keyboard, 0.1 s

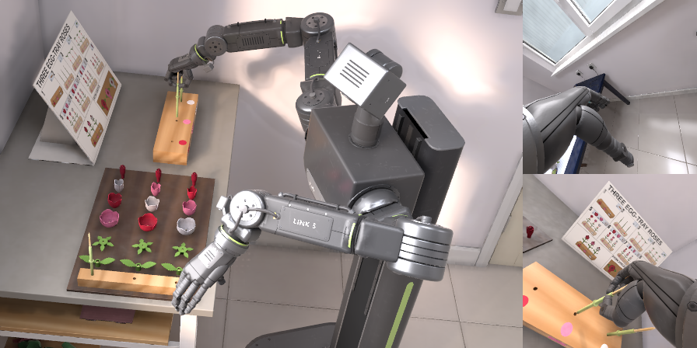R -131 1233 1810, -7 100 1, -99 -7 9, 0, tips 15 30 91, 16 45 92, 6 37 57, -8 34 51, -18 34 45. L -12 1049 878, 0 100 0, 80 0 60, 81, tips 13 10 103, 18 -89 104, 3 -90 105, -11 -90 102, -24 -88 86. Base. Camera 1402, 6 65 76, 100 -10 0

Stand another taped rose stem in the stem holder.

R> f3 w1
